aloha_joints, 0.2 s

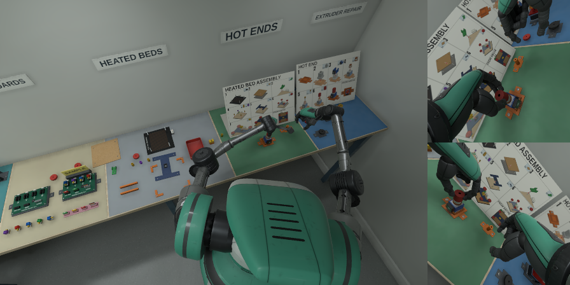R joints 77 21 -44 42 70 -71 -37, 698 -191 125, 0 0 -100, 71 70 0, 25, tips 15 19 124, 15 74 125, 6 44 75, -10 40 67, -21 39 60. L joints 74 9 -67 67 37 -71 45, 639 -33 94, 1 -1 -100, -99 17 -2, 19, tips 17 -31 123, 24 -65 125, 7 -65 124, -10 -43 56, -22 -41 51. Torso joints 276. Base. Camera -111 92 1061, 54 14 -83, 21 -98 -3
[1.299, 0.160, -1.170, 1.177, 0.654, -1.235, 0.782, 0.20, 0.017, -0.031, 0.123, 0.024, -0.065, 0.125, 0.007, -0.065, 0.124, -0.010, -0.043, 0.056, -0.022, -0.041, 0.051, 1.345, 0.370, -0.765, 0.737, 1.223, -1.232, -0.641, 0.26, 0.015, 0.019, 0.124, 0.015, 0.074, 0.125, 0.006, 0.044, 0.075, -0.010, 0.040, 0.067, -0.021, 0.039, 0.060, 0.276, 0.000, 0.000, 0.000]

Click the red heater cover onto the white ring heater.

[1.291, 0.162, -1.172, 1.178, 0.649, -1.230, 0.784, 0.04, 0.020, -0.065, 0.107, 0.021, -0.046, 0.118, 0.005, -0.048, 0.116, -0.011, -0.043, 0.055, -0.021, -0.041, 0.052, 1.345, 0.370, -0.765, 0.738, 1.223, -1.232, -0.640, 0.26, 0.014, 0.019, 0.125, 0.015, 0.074, 0.125, 0.006, 0.044, 0.075, -0.010, 0.040, 0.067, -0.021, 0.039, 0.060, 0.276, 0.000, 0.000, 0.000]
